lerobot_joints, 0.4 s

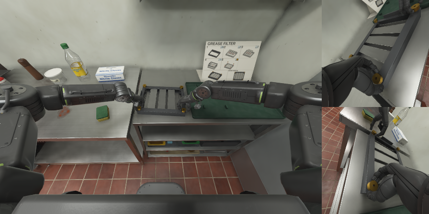R joints 92 42 -115 94 95 -36 -10, 536 -141 56, -7 -11 -99, 53 84 -13, 28, tips 13 19 104, 20 59 105, 5 60 105, -8 34 55, -18 33 50. L joints 89 41 -111 98 64 -44 42, 551 136 56, -11 6 -99, -88 46 12, 30, tips 13 -18 104, 20 -60 105, 6 -60 105, -9 -33 55, -18 -33 50. Torso joints 789. Base. Head 0 50. Camera 131 0 574, 63 0 -77, 0 -100 0
{"right_j1.pos": 91.8, "right_j2.pos": 42.5, "right_j3.pos": -115.3, "right_j4.pos": 93.9, "right_j5.pos": 94.9, "right_j6.pos": -36.5, "right_j7.pos": -10.0, "right_grip.pos": 35, "right_thumb_x.pos": 12.7, "right_thumb_y.pos": 18.6, "right_thumb_z.pos": 104.3, "right_index_x.pos": 19.9, "right_index_y.pos": 59.1, "right_index_z.pos": 105.0, "right_middle_x.pos": 5.4, "right_middle_y.pos": 59.8, "right_middle_z.pos": 105.1, "right_ring_x.pos": -8.1, "right_ring_y.pos": 34.1, "right_ring_z.pos": 55.1, "right_little_x.pos": -17.6, "right_little_y.pos": 33.1, "right_little_z.pos": 49.6, "left_j1.pos": 88.9, "left_j2.pos": 41.4, "left_j3.pos": -111.2, "left_j4.pos": 98.0, "left_j5.pos": 64.5, "left_j6.pos": -43.9, "left_j7.pos": 42.2, "left_grip.pos": 37, "left_thumb_x.pos": 12.7, "left_thumb_y.pos": -18.1, "left_thumb_z.pos": 104.2, "left_index_x.pos": 19.9, "left_index_y.pos": -60.2, "left_index_z.pos": 105.0, "left_middle_x.pos": 5.6, "left_middle_y.pos": -60.4, "left_middle_z.pos": 105.0, "left_ring_x.pos": -8.6, "left_ring_y.pos": -33.3, "left_ring_z.pos": 54.8, "left_little_x.pos": -18.0, "left_little_y.pos": -32.6, "left_little_z.pos": 50.1, "t1.pos": 789.3, "forward.pos": 0.0, "left.pos": 0.0, "turn_left.pos": 0.0, "pan.pos": 0.0, "tilt.pos": 50.4}

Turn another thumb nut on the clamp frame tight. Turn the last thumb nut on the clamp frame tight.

{"right_j1.pos": 82.8, "right_j2.pos": 36.1, "right_j3.pos": -102.1, "right_j4.pos": 75.3, "right_j5.pos": 120.0, "right_j6.pos": -61.7, "right_j7.pos": -76.5, "right_grip.pos": 23, "right_thumb_x.pos": 12.7, "right_thumb_y.pos": 22.5, "right_thumb_z.pos": 104.3, "right_index_x.pos": 19.4, "right_index_y.pos": 56.0, "right_index_z.pos": 105.1, "right_middle_x.pos": 5.4, "right_middle_y.pos": 55.0, "right_middle_z.pos": 105.1, "right_ring_x.pos": -8.1, "right_ring_y.pos": 34.2, "right_ring_z.pos": 55.5, "right_little_x.pos": -17.3, "right_little_y.pos": 33.3, "right_little_z.pos": 50.2, "left_j1.pos": 84.4, "left_j2.pos": 35.3, "left_j3.pos": -105.8, "left_j4.pos": 99.8, "left_j5.pos": 49.1, "left_j6.pos": -72.1, "left_j7.pos": 95.5, "left_grip.pos": 28, "left_thumb_x.pos": 12.7, "left_thumb_y.pos": -23.3, "left_thumb_z.pos": 104.2, "left_index_x.pos": 20.0, "left_index_y.pos": -54.2, "left_index_z.pos": 105.0, "left_middle_x.pos": 4.6, "left_middle_y.pos": -60.2, "left_middle_z.pos": 105.0, "left_ring_x.pos": -8.3, "left_ring_y.pos": -33.6, "left_ring_z.pos": 54.6, "left_little_x.pos": -17.7, "left_little_y.pos": -32.7, "left_little_z.pos": 50.4, "t1.pos": 788.6, "forward.pos": 0.0, "left.pos": -0.1, "turn_left.pos": 0.0, "pan.pos": 0.1, "tilt.pos": 50.4}
